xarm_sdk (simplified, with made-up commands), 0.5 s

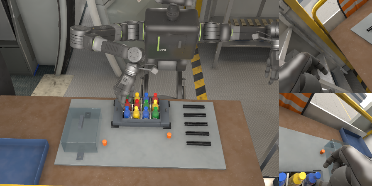R 511 -215 145, 5 -2 -100, 86 -50 5, 17, tips 15 24 124, 16 70 125, 7 43 72, -10 41 61, -21 40 56. L 402 432 211, 6 0 -100, -100 1 -6, 20, tips 15 -22 124, 15 -72 126, 7 -43 74, -10 -40 66, -21 -39 59. Base. Camera 1336 -132 1087, -69 -2 -73, -3 100 0
right.set_servo_cartesian([511.3, -214.9, 145.4, 177.0, -0.4, 59.9])
right.set_gripper_position(155)
right.move_thumb(15.1, 24.2, 124.0)
right.move_index(15.6, 70.4, 125.1)
right.move_middle(6.6, 42.8, 71.5)
right.move_ring(-9.9, 41.1, 61.3)
right.move_little(-21.5, 39.8, 56.0)
left.set_servo_cartesian([401.7, 431.7, 211.0, -176.6, -0.1, -90.3])
left.set_gripper_position(180)
left.move_thumb(15.4, -22.2, 124.1)
left.move_index(15.4, -71.9, 125.7)
left.move_middle(6.6, -43.3, 73.7)
left.move_ring(-9.7, -40.4, 65.9)
left.move_little(-21.0, -39.4, 59.4)
base.move(0.0, 0.0, 0.0)

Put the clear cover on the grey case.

right.set_servo_cartesian([511.1, -214.8, 152.3, 177.1, -0.3, 59.9])
right.set_gripper_position(197)
right.move_thumb(15.0, 18.6, 125.6)
right.move_index(15.3, 76.2, 126.6)
right.move_middle(6.1, 43.7, 80.2)
right.move_ring(-9.9, 40.3, 65.3)
right.move_little(-21.4, 39.1, 59.9)
left.set_servo_cartesian([401.6, 431.8, 211.2, -176.5, -0.1, -90.3])
left.move_thumb(15.4, -22.3, 124.1)
left.move_index(15.9, -71.8, 124.9)
left.move_middle(6.5, -43.5, 73.5)
left.move_ring(-9.8, -40.4, 65.4)
left.move_little(-21.7, -39.4, 58.9)
base.move(0.1, 0.1, 0.0)
